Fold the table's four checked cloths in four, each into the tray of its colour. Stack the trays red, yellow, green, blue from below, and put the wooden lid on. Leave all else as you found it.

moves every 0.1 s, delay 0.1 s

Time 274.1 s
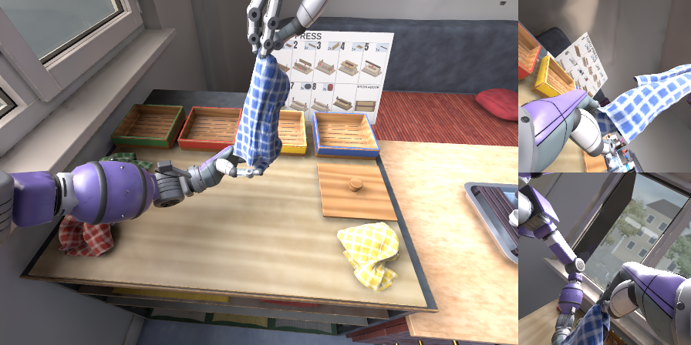C550 R503534336448585492416447486000t511544623i521546624m504552627r487547621e587500286 L502595335594486468468500405029t515475624i521430625m504431625r487431622e411559285 E500550

Lt500496500i500504500m500505500r500505500
Lt500495500i500504500m500505500r500505500
Lt500496500i500504500m500505500r500505500
Lt500495500i500504500m500505500r500505500
Lt500495500i500504500m500505500r500505500
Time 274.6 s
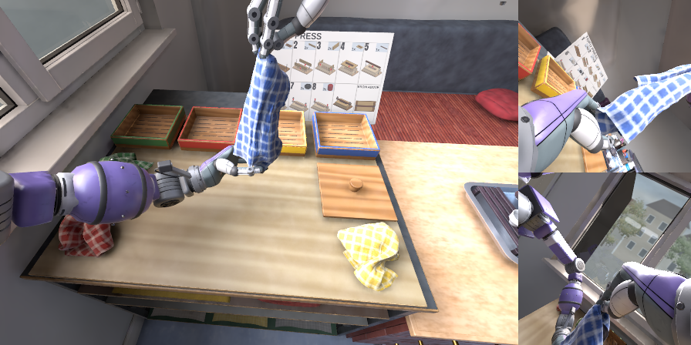C550 R503534336448585492416447486000t511544623i521546624m504552627r487547621e587500286 L502595336594486468468500405016t515469625i521436625m504439625r487438622e411559285 E500550

Lt500495500i500504500m500505500r500505500
Lt500495500i500504500m500505500r500505500
Lt499495500i500505500m500505500r500506500
Lt499495500i500505500m500505500
Lt500495500i500505500
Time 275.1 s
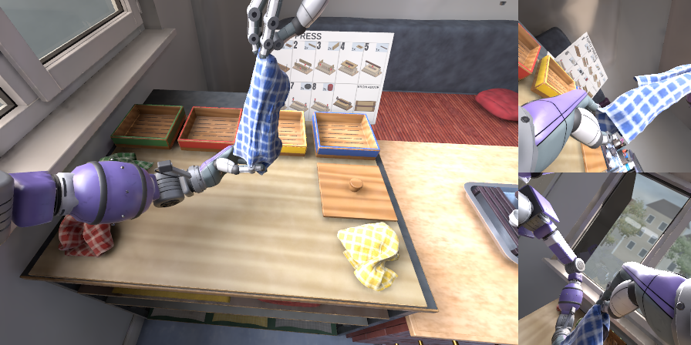C550 R503534336448585492416447486000t511544623i521546624m504552627r487547621e587500286 L502595336594486468468500405004t516462625i521441625m504446626r487445622e411559285 E500550

Lt500494500i500505500m500506500r500505500
Lt500493499i500506499
Lt500492499i500507499
Lt500496498i500507498
Li500507498
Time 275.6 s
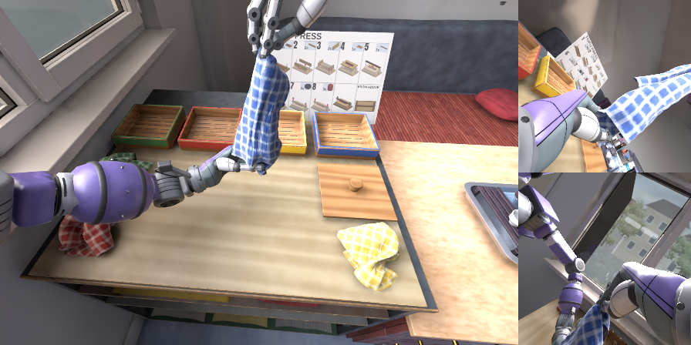C550 R503534336448585492416447486000t511544623i521546624m504552627r487547621e587500286 L502595336594486468468500405000t514461626i521446626m503450627r487453622e411559285 E500550

Lt502475492i499511496m501508496
Lt505459483i498518492m502512493
Lt507448472i497524487m502515491
Li497525486
hold
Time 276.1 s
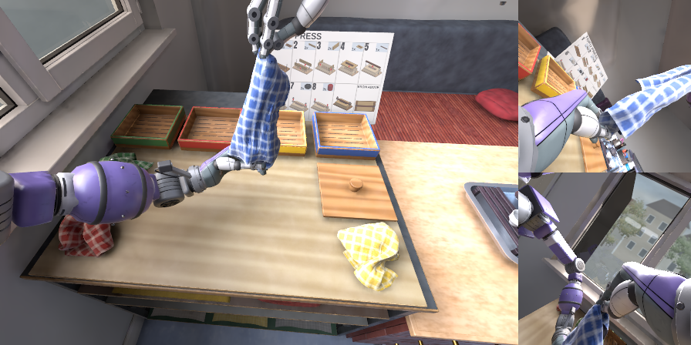C550 R503534336448585492416447486000t511544623i521546624m504552627r487547621e587500286 L502595336594486468468500405000t515456625i521448626m502452626r487453622e411559285 E500550

hold
hold
hold
hold
hold
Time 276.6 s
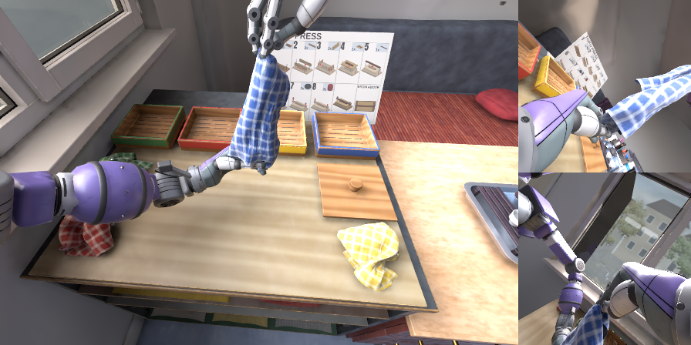C550 R503534336448585492416447486000t511544623i521546624m504552627r487547621e587500286 L502595336594486468468500405000t515455625i522447626m503451626r487453622e411559285 E500550

hold
hold
hold
hold
hold
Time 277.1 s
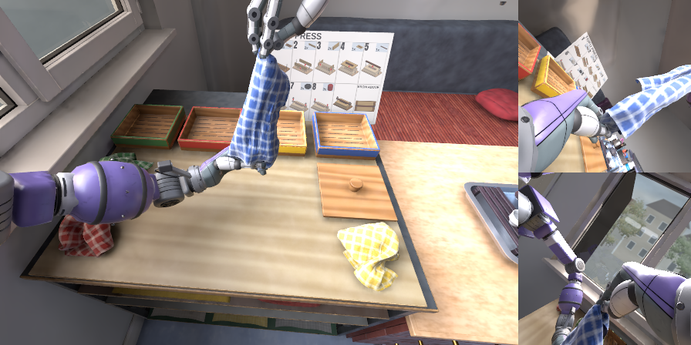C550 R503534336448585492416447486000t511544623i521546624m504552627r487547621e587500286 L502595336594486468468500405000t515455625i522447626m503451626r487453622e411559285 E500550

hold
hold
hold
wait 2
R502502500497502501500 L501496503501498501500
R505505500494505503500 L502492507503496503500
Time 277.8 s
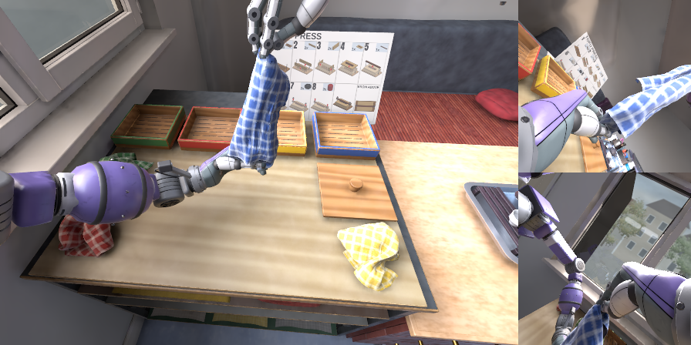C550 R503534336448585492416447486000t511543623i521546624m504552627r487547621e587500286 L502595336594487468468500405000t515455625i522447626m503451626r487453622e411559285 E500550

R510510500491508504500 L502486511505493505500
R513513500489509505500 L502482513506492506500
R515514500487510506500 L501480513506492507500
R517515500487510506500 L500479512507492508500
R520517500487510506500 L497478511507492508500
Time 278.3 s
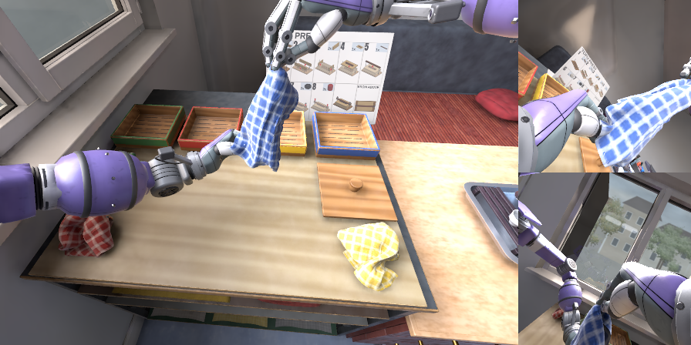C550 R508539336439578485421440509000t512543623i521546624m504551627r487547621e594505283 L503587342598499480480507402000t515455625i522448626m503452626r487453622e407556284 E500550

R521517499487510506500 L496477509507493509500
R520518499487510505500 L494477508506494509500
R519519498487511505500 L492475507506494509500
R517520498487510505500 L490476504506494509500
R517521498487510506500t509538477i496478487r500501500e514513488 L488475503506495510500
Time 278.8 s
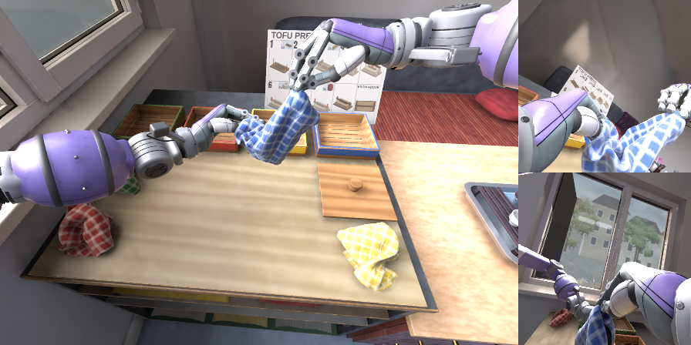C550 R518548335429567481431438537000t512543623i521546624m504551627r487547621e604513277 L500576347598516492490516402000t515455625i522448626m503452626r487453622e400551280 E500550

R516522498487510506500t507525487i498490495m500493494r500507501 L488475501506496510500
R516521499487511506500t504499498i500511502m499510498r499515501 L488474501506497511500
R514522499487511505500t503478502i501523502m500519500r499522501 L488476499505497511500
R512519498487510505500t505473501i501526501m501522499r500521500 L489475500506497511500
R511517498487510506500t504474502i500522499r501513499 L491476499506497511500e492494492
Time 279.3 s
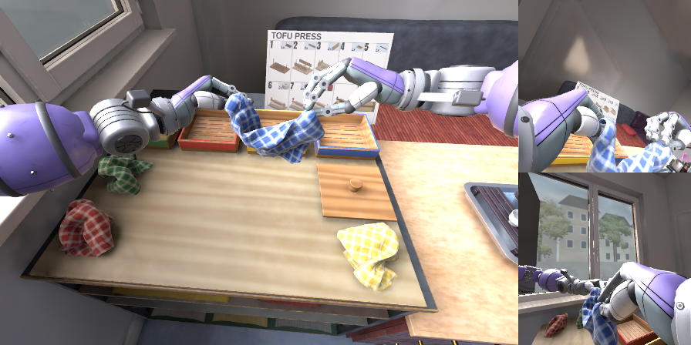C550 R526559334418554481447443563013t513535624i521560626m504564626r486564622e610521271 L494564348594535502493524403000t515455625i522447626m503452626r487453622e393546274 E500550

R510515498487510506500t501490500i499511499m500507499r501507499 L493476499506498512500e494492495
R508515498487510506500i500503500m500501500 L495476498506498513500e495487497
R505514497488510505500t500502500 L495477498506498513500e496483499
R503514498487511505500 L495477498506499513500e497481500
R501514497487511506500 L495479497505499514500e496481499
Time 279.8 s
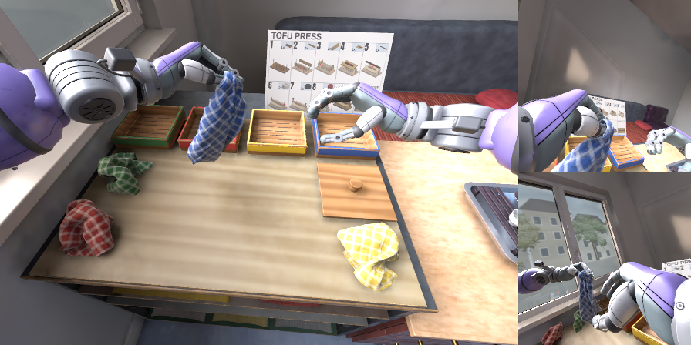C550 R529566333410542485465455582041t515519624i521574625m504575625r487574621e615527266 L490553347584554510491533406000t515454625i522447626m503452626r487453622e390540272 E500550

R500513497487510506500 L494479495506499514500e498480499
R500514497487510506500 L493481494506499514500
R497512498487510506500 L491481493505499515500
R495511498488511505500 L490484492505499515500
R493510497488511505500 L488484490505499515500
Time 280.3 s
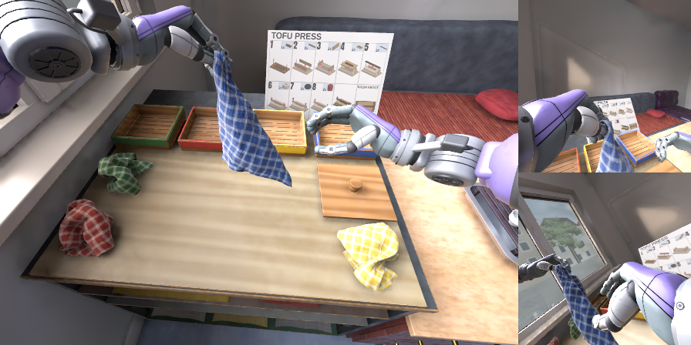C550 R529572332405530493484471594041t515519624i521574625m504575626r487574621e617533261 L486544345569570517484538409000t515454625i522447626m503452626r487453622e388530271 E500550

R492509497487510506500 L487485489505500515500
R492508498487510506500 L485486488505500516500
R492507499488510505500 L484488487504499516500
R492506499490508504500e500511497 L486491488504499513500
R494504499492506504500 L490493491503499509500
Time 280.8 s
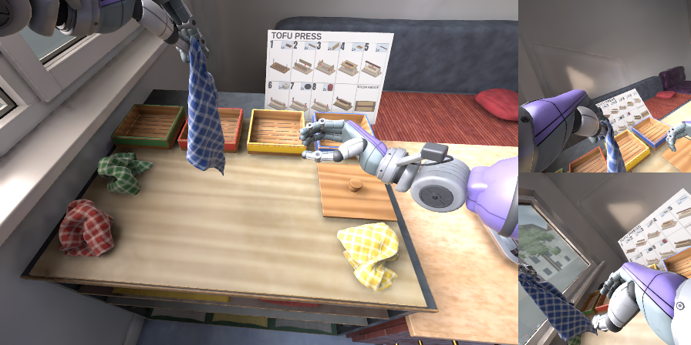C550 R525576332402520507506495600041t515519624i521574625m504575626r487574621e618541257 L477537339545585526474541413000t515454625i522447626m503452626r487453622e386523267 E500550

R496502500 L494497496501500506500
hold
L500500500
hold
hold
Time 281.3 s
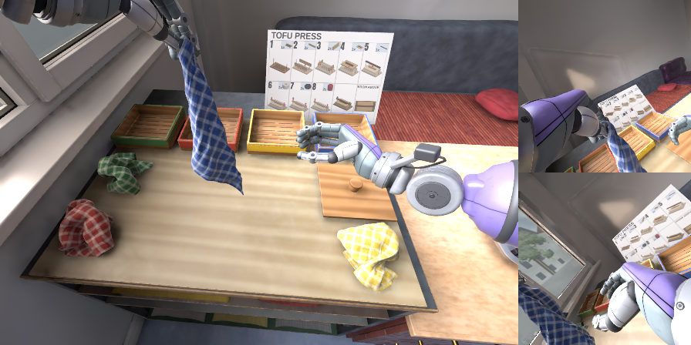C550 R523577332402517509510500600041t515519624i521574625m504575626r487574621e618542257 L475535337539588527471540413000t515454625i522447626m503452626r487453622e385521265 E500550

hold
hold
hold
hold
hold
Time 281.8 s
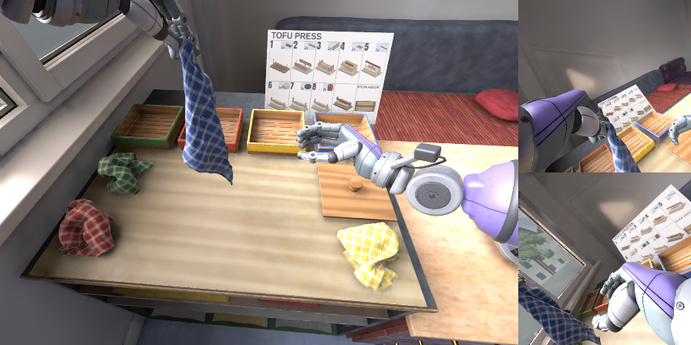C550 R523577332402517509510500600041t515519624i521574625m504575626r487574621e618542257 L475535337540588527471540413000t515454625i522447626m503452626r487453622e385521265 E500550

hold
hold
hold
hold
hold
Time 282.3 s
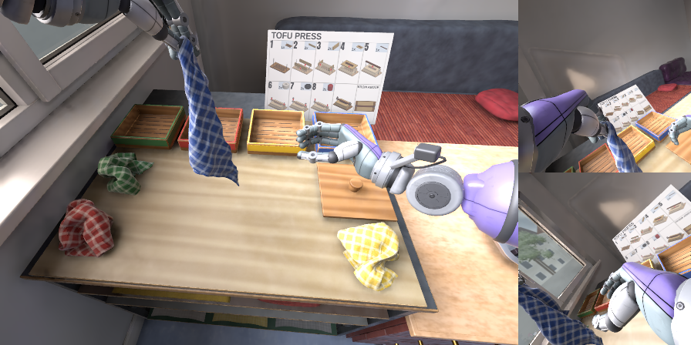C550 R523577332402517509510500600041t515519624i521574625m504575626r487574621e618542257 L475535337540588527471540413000t515454625i522447626m503452626r487453622e385521265 E500550

hold
hold
hold
hold
hold
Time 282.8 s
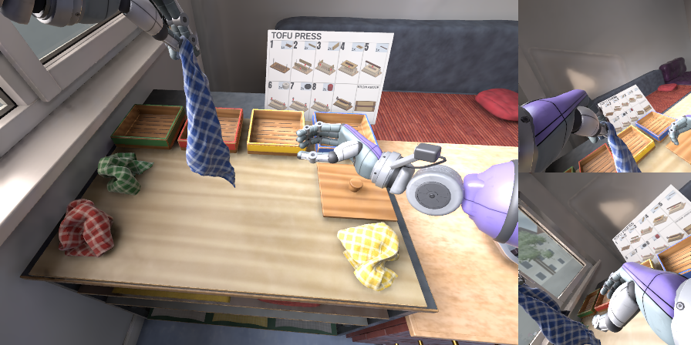C550 R523577332402517509510500600041t515519624i521574625m504575626r487574621e618542257 L475535337540588527471540413000t515454625i522447626m503452626r487453622e385521265 E500550

hold
hold
hold
hold
hold
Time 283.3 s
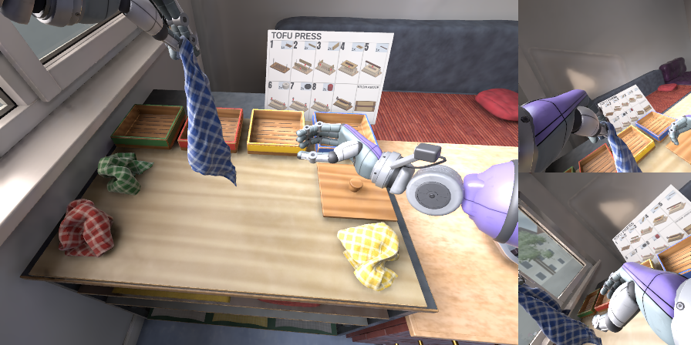C550 R523577332402517509510500600041t515519624i521574625m504575626r487574621e618542257 L475535337540588527471540413000t515454625i522447626m503452626r487453622e385521265 E500550

hold
hold
hold
hold
hold
